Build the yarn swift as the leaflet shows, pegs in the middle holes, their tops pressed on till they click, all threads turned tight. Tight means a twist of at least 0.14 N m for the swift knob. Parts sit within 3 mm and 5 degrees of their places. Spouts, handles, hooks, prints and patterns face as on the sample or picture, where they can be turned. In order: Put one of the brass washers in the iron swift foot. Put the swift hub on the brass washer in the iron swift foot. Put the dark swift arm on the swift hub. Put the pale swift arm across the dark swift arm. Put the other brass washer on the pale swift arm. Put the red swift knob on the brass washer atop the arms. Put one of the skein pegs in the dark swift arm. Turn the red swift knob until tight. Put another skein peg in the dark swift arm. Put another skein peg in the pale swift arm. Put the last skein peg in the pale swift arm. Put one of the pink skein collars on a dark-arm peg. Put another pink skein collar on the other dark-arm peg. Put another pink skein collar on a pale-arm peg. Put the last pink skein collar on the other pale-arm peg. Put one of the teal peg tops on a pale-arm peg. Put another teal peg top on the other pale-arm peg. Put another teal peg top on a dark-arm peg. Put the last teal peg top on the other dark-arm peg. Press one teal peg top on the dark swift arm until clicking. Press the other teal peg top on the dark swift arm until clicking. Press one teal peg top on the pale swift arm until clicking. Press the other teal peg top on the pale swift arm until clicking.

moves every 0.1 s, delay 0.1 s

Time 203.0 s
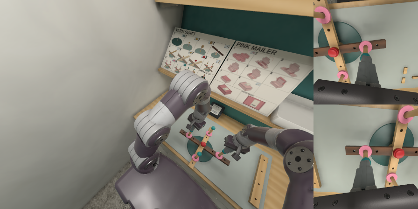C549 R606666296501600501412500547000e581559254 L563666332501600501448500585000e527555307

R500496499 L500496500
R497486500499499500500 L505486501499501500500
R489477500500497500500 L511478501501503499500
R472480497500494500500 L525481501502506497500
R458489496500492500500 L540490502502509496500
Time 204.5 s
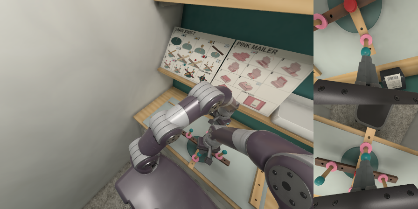C549 R566662293501600500403501524000e560552247 L602661335514599504472500596000e542566306

hold
hold
hold
hold
hold
R498504497 L497504498
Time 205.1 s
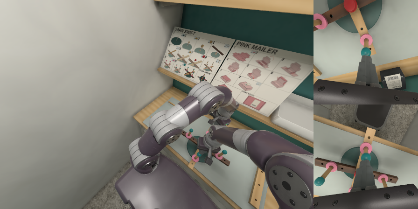C549 R566662293500600500403500524000e561552247 L602661335514599505472500596000e542566306

R497508494 L494508497
R497510495 L495509497
R498508497 L497507498
R499507498 L498507499
R500509498 L498509499
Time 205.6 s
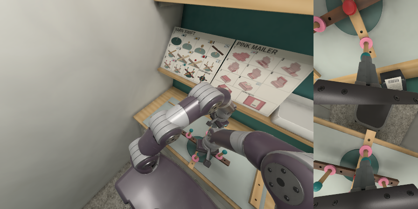C549 R566665292500600500403500524000e561554248 L600665334514599505472500596000e543566306

R500511498 L499512499
R501513499 L499514499
R501513499 L499515500499500501500
hold
hold
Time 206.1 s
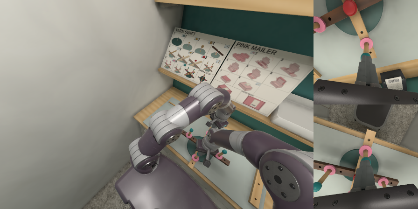C549 R567666293501600502403500524000e562554251 L601665335516599505472499596000e544567308

hold
R501505498 L499506500
R502497498 L499498501
R504487498 L498488503499499501500
R507477494500502500500 L494478506500497500500
R515477484500504500500 L483477513501495499500
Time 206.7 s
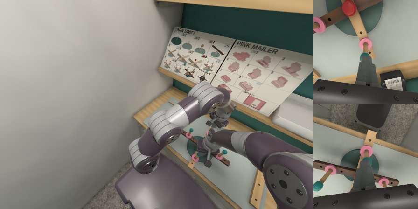C549 R566663291500600500403500524000e560552246 L599663334514599504471500596000e541565306

R526483475500505500500 L472482521501493499500
R536490470500506500500 L465489529500492499500
R540494468500507499540e511490483 L463494534500491500540e488496508
R540497469500507499540 L464498534500491500540
R536498471500506499540e511492490 L466498530500492500540e489499507
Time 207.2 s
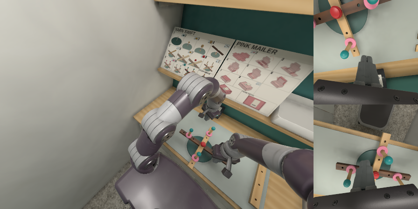C549 R581656279499600501406499533005e565547235 L586656347515599506459500591015e532559310

R527498477500504498540 L472498522500494500540
R518498484499503498535 L481498515501496500500
R509499491 L490499507
hold
hold
